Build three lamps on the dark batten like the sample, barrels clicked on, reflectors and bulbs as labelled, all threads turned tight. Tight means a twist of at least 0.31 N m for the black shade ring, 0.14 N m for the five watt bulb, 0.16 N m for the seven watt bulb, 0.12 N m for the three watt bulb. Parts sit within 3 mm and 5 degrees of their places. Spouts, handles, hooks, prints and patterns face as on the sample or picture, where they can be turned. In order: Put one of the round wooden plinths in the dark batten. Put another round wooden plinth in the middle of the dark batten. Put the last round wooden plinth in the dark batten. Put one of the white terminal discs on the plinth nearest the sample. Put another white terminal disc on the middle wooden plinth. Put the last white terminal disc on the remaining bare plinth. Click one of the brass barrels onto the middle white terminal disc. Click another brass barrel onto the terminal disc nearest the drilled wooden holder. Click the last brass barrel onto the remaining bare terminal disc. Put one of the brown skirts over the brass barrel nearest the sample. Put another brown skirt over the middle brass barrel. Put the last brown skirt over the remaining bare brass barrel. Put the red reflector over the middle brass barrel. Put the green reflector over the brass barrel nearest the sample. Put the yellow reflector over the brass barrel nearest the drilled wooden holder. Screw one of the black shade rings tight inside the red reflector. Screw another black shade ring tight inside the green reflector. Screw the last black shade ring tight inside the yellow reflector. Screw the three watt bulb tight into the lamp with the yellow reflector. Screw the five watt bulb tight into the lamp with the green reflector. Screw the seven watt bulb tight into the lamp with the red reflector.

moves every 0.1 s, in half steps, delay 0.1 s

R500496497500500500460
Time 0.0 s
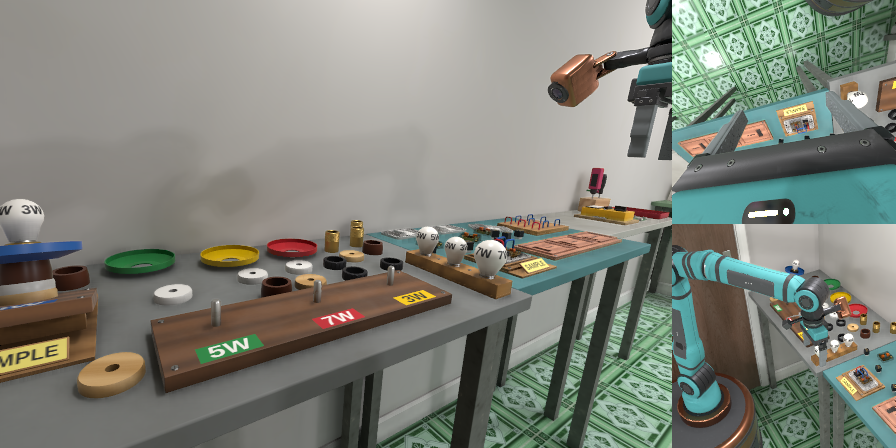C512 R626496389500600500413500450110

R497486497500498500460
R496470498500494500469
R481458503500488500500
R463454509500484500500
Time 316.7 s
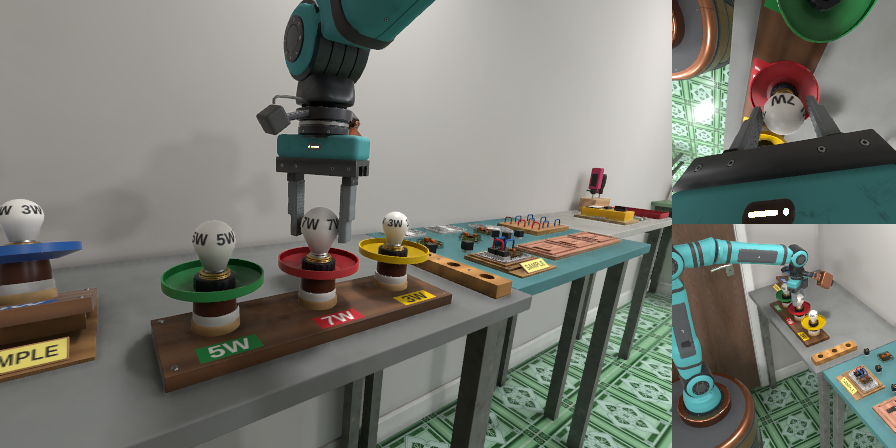C512 R496529361501600500402501522060

R501498499500368500500
R499498499500368500500
R501498499499366501500
R501498499499366501500
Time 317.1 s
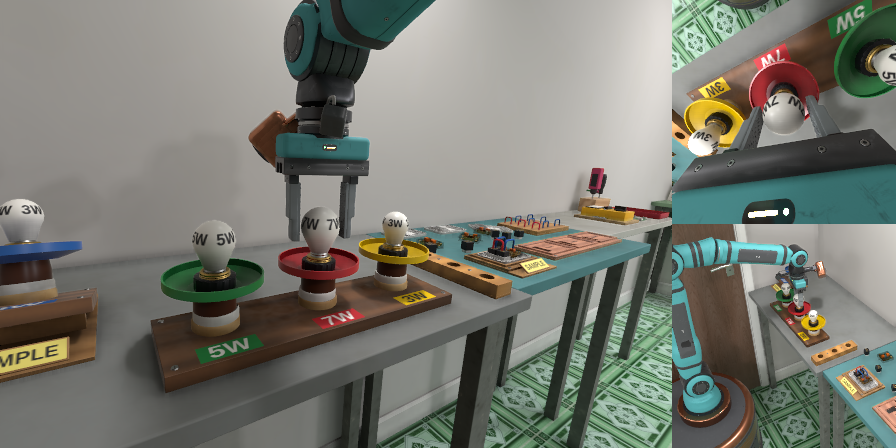C512 R496529361501600500417501445060

R501498499499366501500
R501498499499368501500
R501498499499368501500
R501498499499368501500
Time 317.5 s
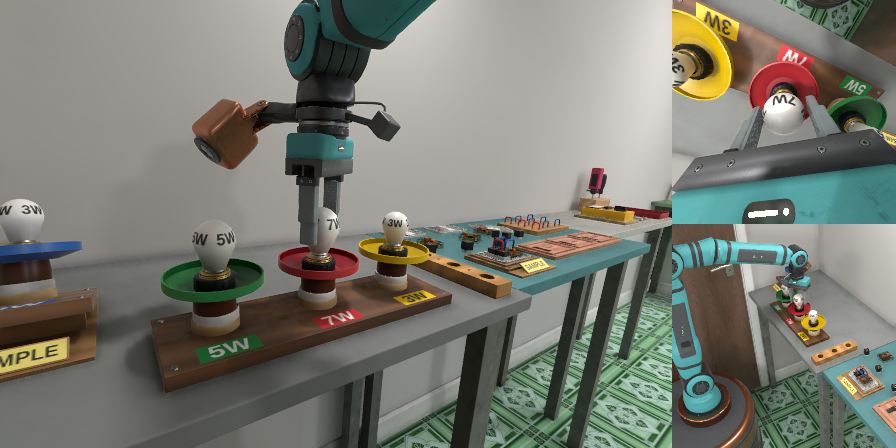C512 R496529361501600500484500401060

R501498499500366500500
R501498499500366500500
R501498499500366500500
R501498499497368500500
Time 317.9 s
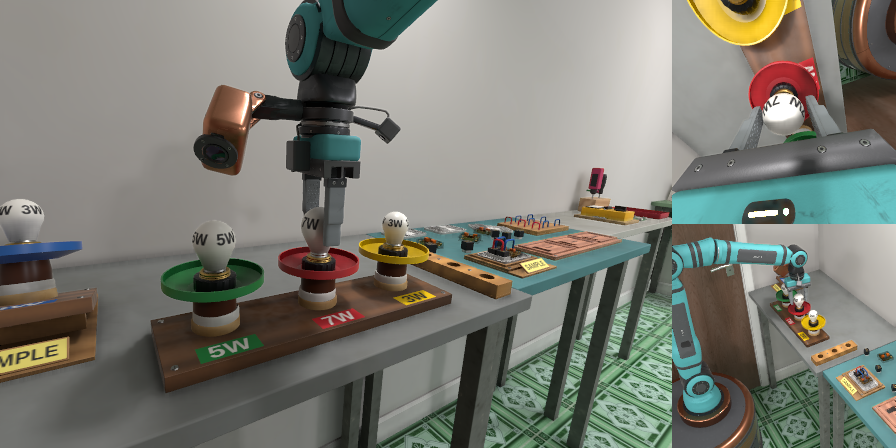C512 R496529361500600501561500421060

R501498499499368499500
R501498499499368499500
R500498497500366500500
R500498497500382500500
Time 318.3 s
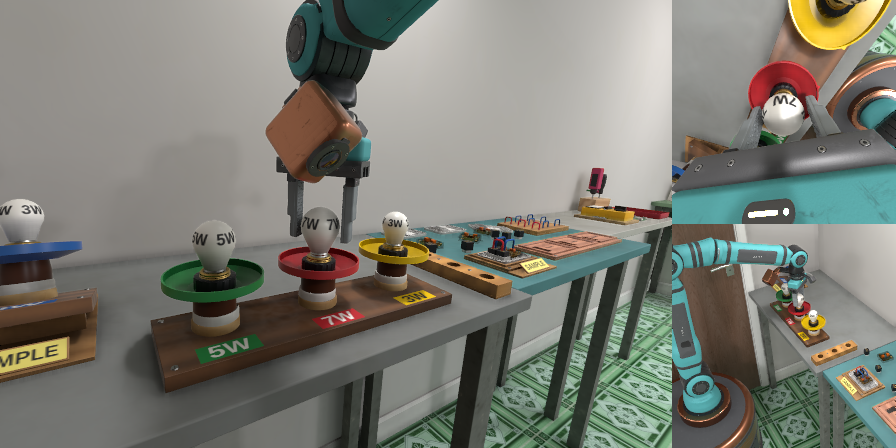C512 R497529361500600500599500489060

R501498499500414500500
R500498500500450500485
hold
hold
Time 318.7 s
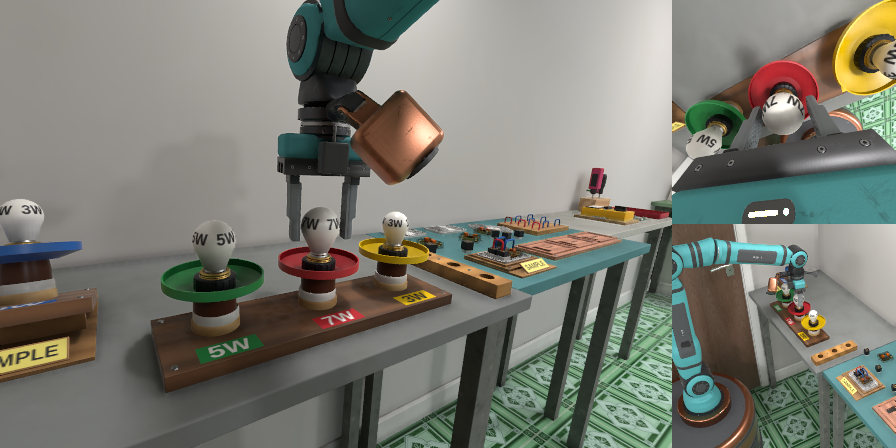C512 R496529361500600500592500539050

R501498499
R501498499500500500500
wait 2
R501498499501544499500
R501498499501590499500
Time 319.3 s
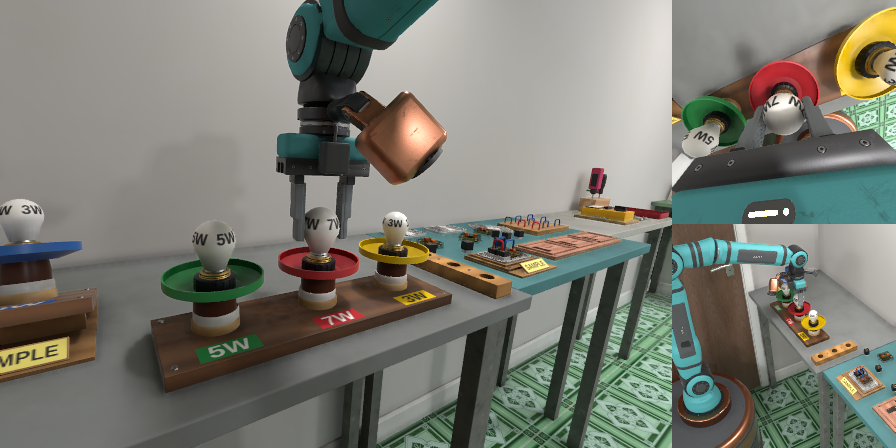C512 R496529361500600500592500540049

R501498499501626499500
R501498499500632500500
R501498499500632500500
R501498499500632500500
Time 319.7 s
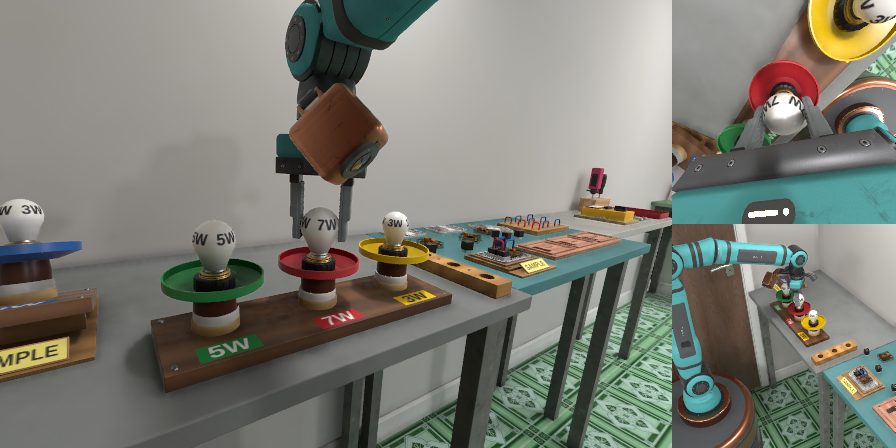C512 R496529361500600500598500478049

R501498499500632500500
R501498499500632500500
R501498499500632500500
R501498499500634500500
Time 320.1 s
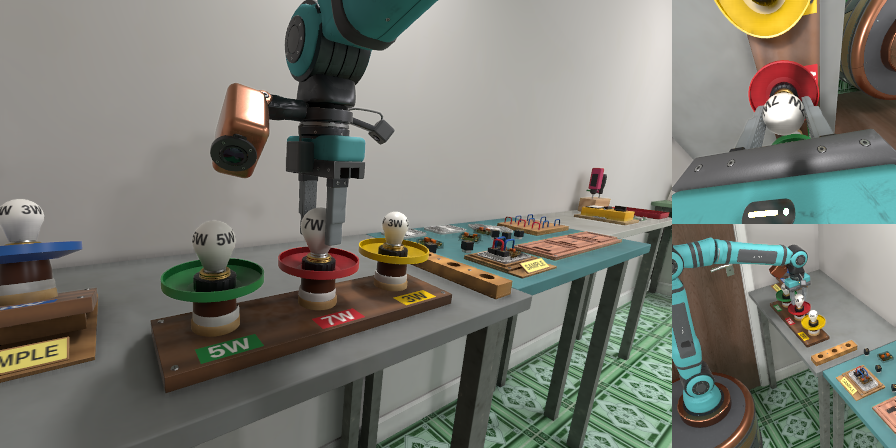C512 R496529361500600500552500415049

R501498499500634500500
R501498499500634500500
R501498499500632500500
R501498499501632499500
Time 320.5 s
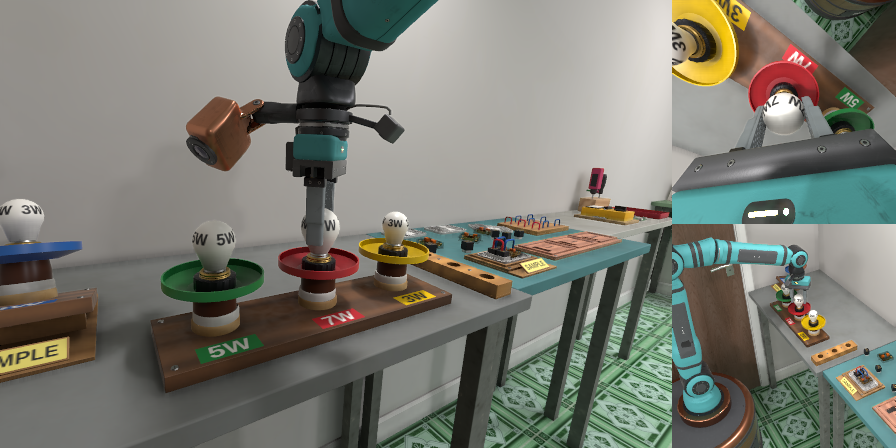C512 R496529361500600500463500407049

R501498499501632499500
R501498499501632499500
R501498499501632499500
R501498499501632499500
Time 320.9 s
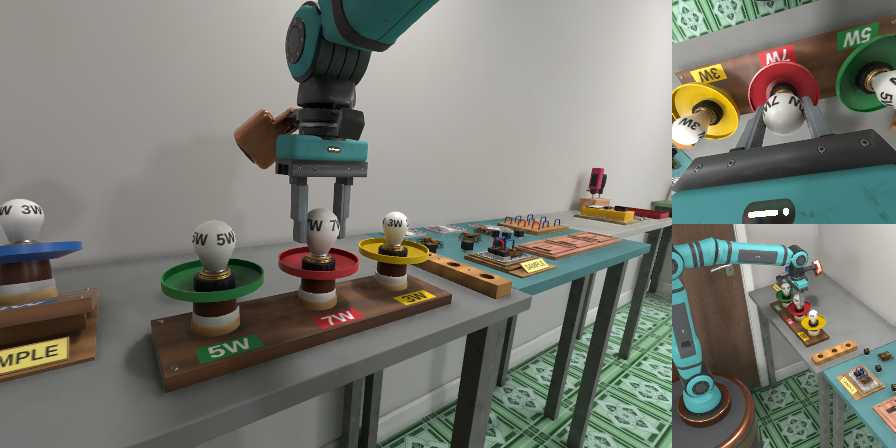C512 R496529361500600499407500462049

R501498499501632499500
R501498499501632499500
R501498499501634499500
R501498499501634499500
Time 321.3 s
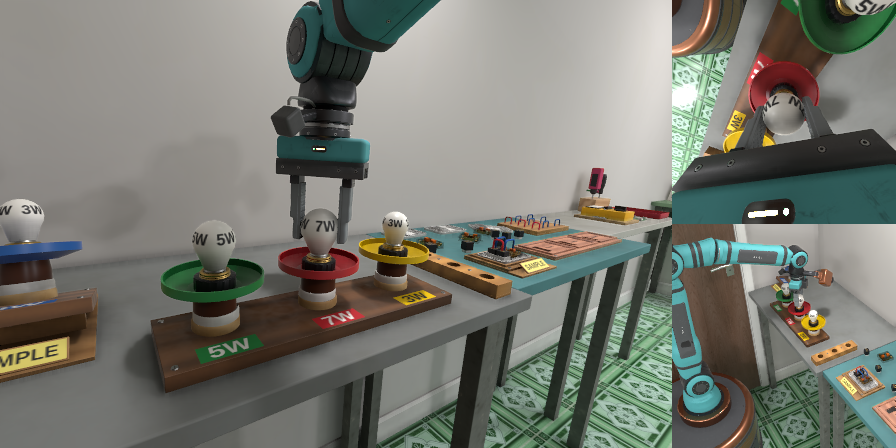C512 R496529361500600500409500541049

R501498499500632497500
R501498499500630497500
R501498499500620497500
R501498499500604500500
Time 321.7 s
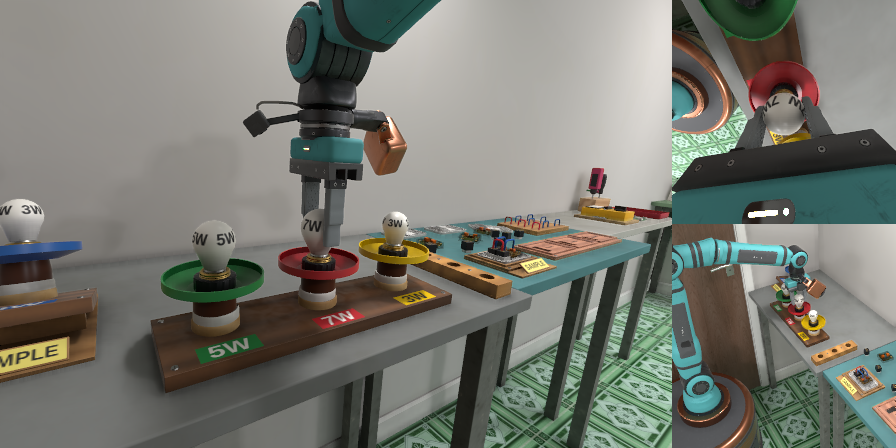C512 R496529361500600500466500594049

R501498499500582500500
R501498499500566500500
R501498499500554500500
R501498499500548500500
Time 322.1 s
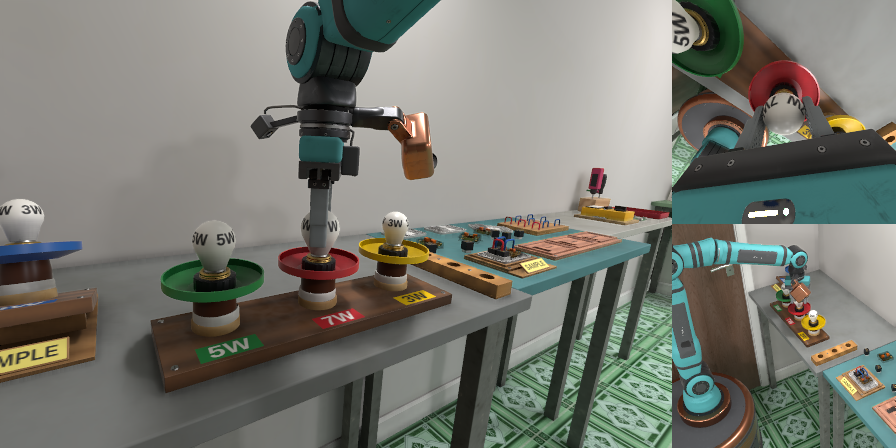C512 R496529361500600500513500599051

R501498499500534500500
hold
R501498499500512500500
hold
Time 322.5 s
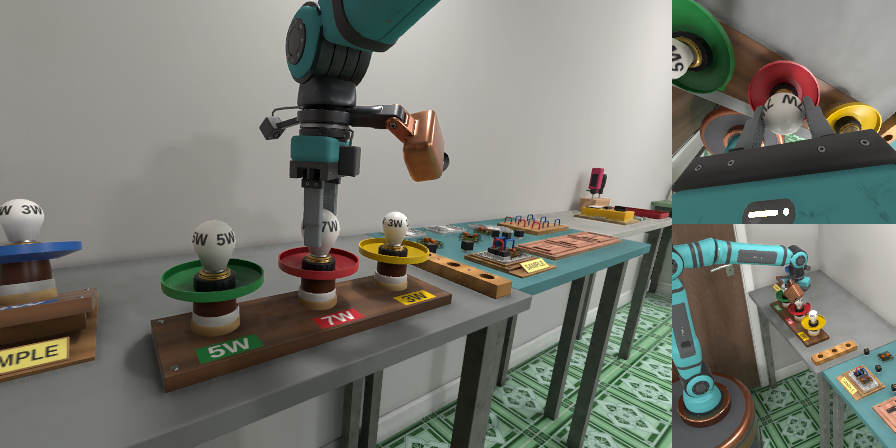C512 R496529361500600500527500596050

hold
R501498499500508500515
hold
hold
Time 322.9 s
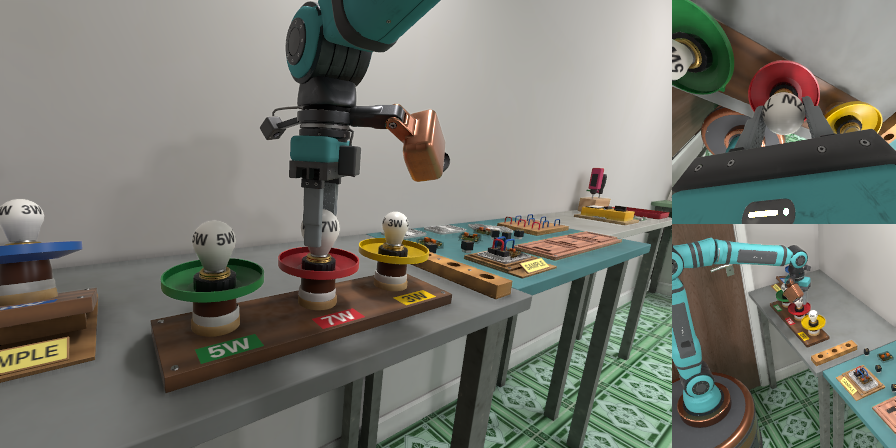C512 R496529361500600500528500596051

hold
hold
R501486499
R501468499500500500500
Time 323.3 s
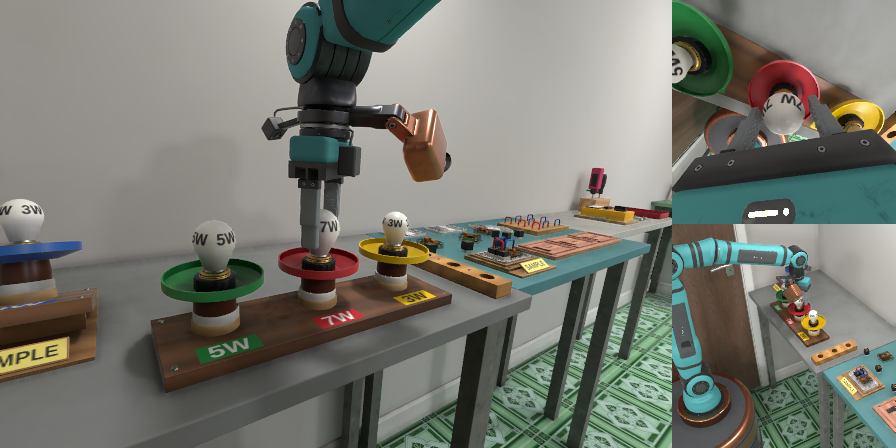C512 R497529361500600500531500595065

R500438497
R500414497
R499396499
R500394500
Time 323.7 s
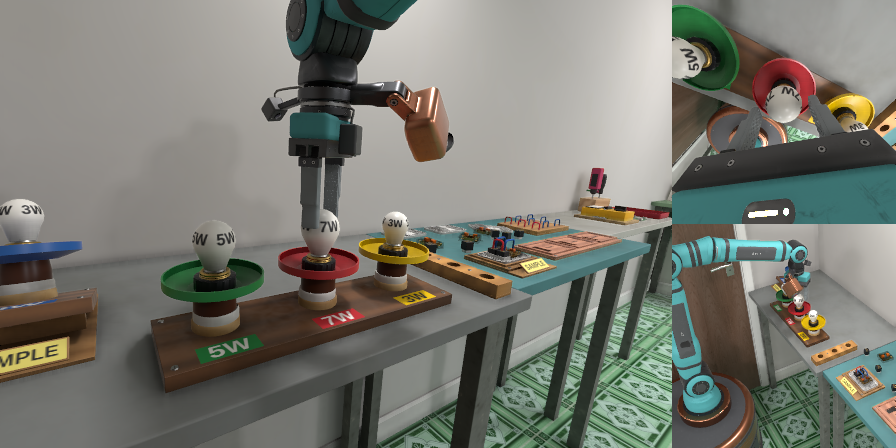C512 R496519361501600500531500595065

R501410499
R501434499
R501462499
hold
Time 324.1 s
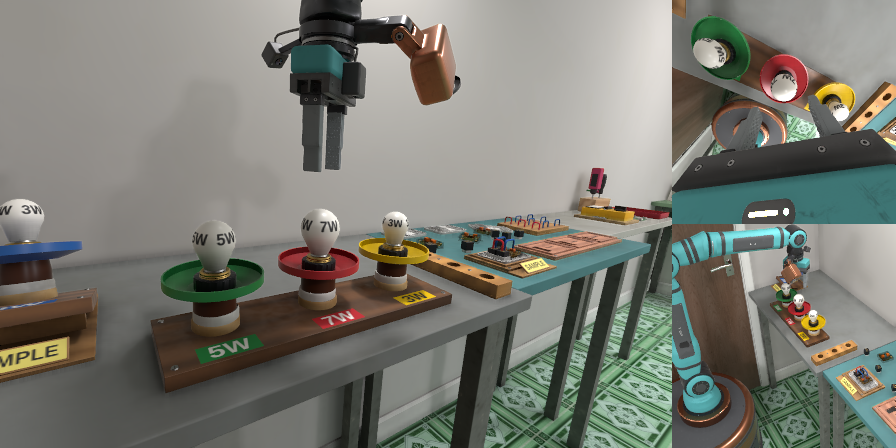C512 R496504361501600500531500595065

R501494499
hold
hold
hold
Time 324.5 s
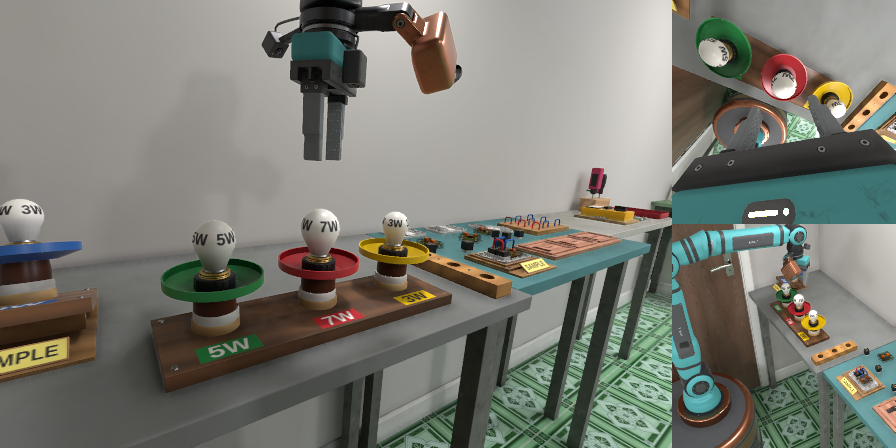C512 R497503361500600500531500595065

hold
hold
hold
hold
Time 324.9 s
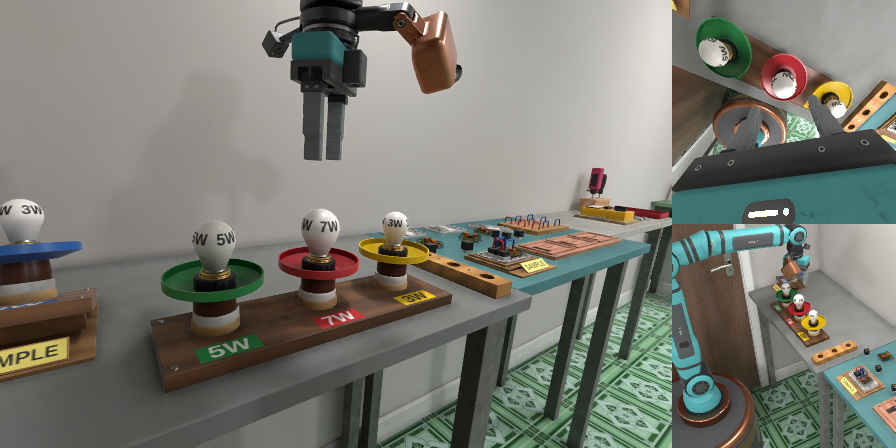C512 R497503361500600500531500595065

hold
hold
hold
hold
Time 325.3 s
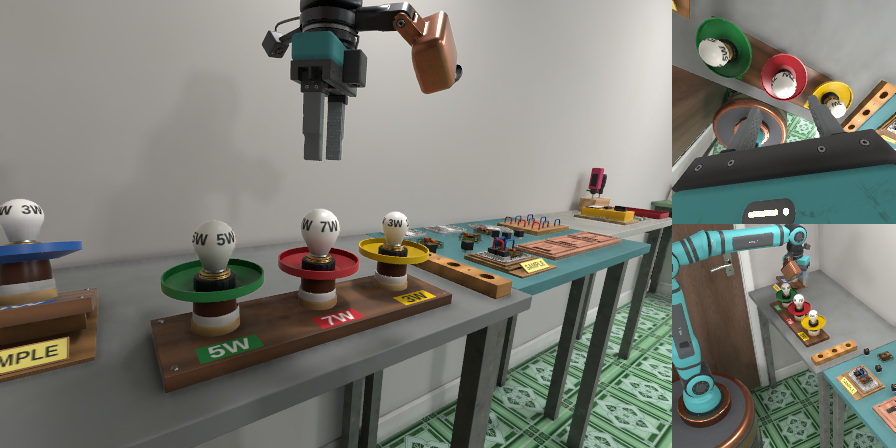C512 R497503361500600500531500595065

done
